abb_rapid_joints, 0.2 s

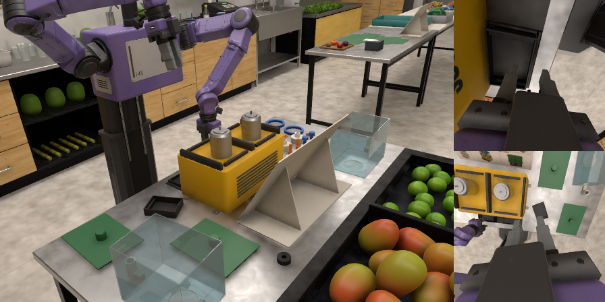R joints 148 47 59 105 -28 -101 63, 480 -193 482, 23 7 -97, 30 -95 0, 26. L joints 108 17 35 125 -94 -47 29, 312 106 53, 0 0 -100, -100 0 0, 40. Torso joints 788. Base. Camera 1255 -886 718, -58 68 -45, 77 64 -4
T_ROB_R: MoveAbsJ [148.0,47.5,58.8,105.1,-27.5,-101.0,62.9], vmax, fine, tool0;
T_ROB_R: g_MoveTo 26.3;
T_ROB_L: MoveAbsJ [107.8,17.3,35.3,125.3,-93.9,-47.3,29.4], vmax, fine, tool0;
T_ROB_L: g_MoveTo 39.9;
Set_torso [788.1];
Set_base [0.0,0.0,0.0];

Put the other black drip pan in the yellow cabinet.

T_ROB_R: MoveAbsJ [147.3,54.2,55.5,116.5,-33.8,-96.8,63.8], vmax, fine, tool0;
T_ROB_L: MoveAbsJ [116.0,25.4,32.1,131.1,-90.2,-46.7,27.3], vmax, fine, tool0;
